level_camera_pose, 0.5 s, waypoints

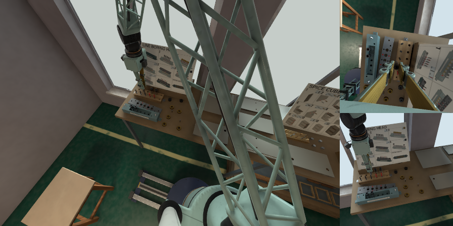R -194 615 639, 0 100 2, 32 -1 95, 17. Base. Camera 781, 0 84 55, 100 0 0
R451654410500600502532499595017 B500500500

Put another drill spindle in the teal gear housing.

R446659376500600500532500595000
